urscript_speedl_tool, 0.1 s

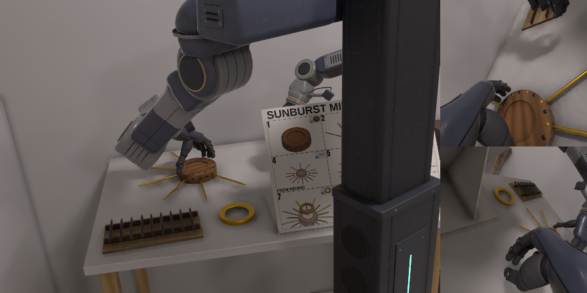R 137 612 1320, 0 100 -1, -82 -1 -57, 10, tips 15 35 124, 23 59 125, 7 59 125, -10 40 66, -22 39 59. L -131 642 1347, 0 100 -1, -67 -1 -74, 96, tips 14 22 118, 21 -115 119, 4 -115 121, -13 -109 120, -28 -106 101. Base. Camera 1479, -4 40 91, 100 9 0

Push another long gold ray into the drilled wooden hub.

speedl(in_tool([0.034, -0.244, -0.003, -0.03, -0.02, 0.47]), a=5) # right
rq_move(229) # right
set_thumb([0.000, 0.000, 0.000]) # right
set_index([0.000, 0.000, 0.000]) # right
set_middle([0.000, 0.000, 0.000]) # right
set_ring([0.000, 0.000, 0.000]) # right
set_little([0.000, 0.000, 0.000]) # right
speedl(in_tool([0.000, 0.000, 0.000, 0.01, -0.03, -0.91]), a=5) # left
rq_move(0) # left
set_thumb([0.000, 0.000, 0.000]) # left
set_index([0.000, 0.000, 0.000]) # left
set_middle([0.000, 0.000, 0.000]) # left
set_ring([0.005, -0.009, -0.006]) # left
set_little([-0.005, -0.020, -0.021]) # left
set_base([0.000, 0.000, 0.00])
